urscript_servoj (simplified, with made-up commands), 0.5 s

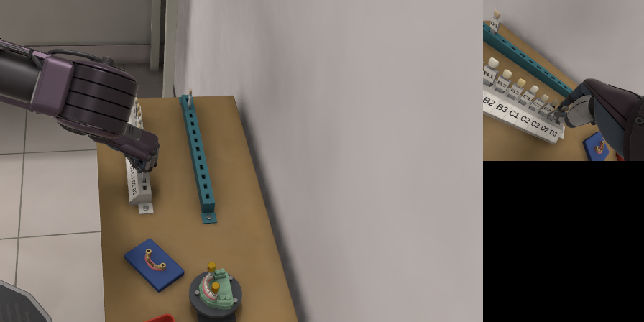R joints 83 32 -132 116 -158 80 -47, 455 -136 63, 10 -4 -99, 93 -35 11, 0, tips 14 32 105, 15 44 106, 5 38 52, -9 36 47, -18 35 43. Torso joints 827. Base. Camera 215 -922 908, 35 62 -70, 92 -38 12
servoj([1.4510, 0.5660, -2.2956, 2.0287, -2.7647, 1.3934, -0.8279])
rq_move(255)
set_thumb([0.014, 0.032, 0.105])
set_index([0.015, 0.044, 0.106])
set_middle([0.005, 0.038, 0.052])
set_ring([-0.009, 0.036, 0.047])
set_little([-0.018, 0.035, 0.043])
set_torso([0.827])
set_base([0.000, 0.000, 0.0000])

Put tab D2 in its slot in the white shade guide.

servoj([1.4372, 0.5616, -2.2981, 2.0145, -2.7746, 1.3876, -0.8230])
rq_move(254)
set_thumb([0.015, 0.037, 0.103])
set_index([0.015, 0.039, 0.104])
set_ring([-0.009, 0.037, 0.047])
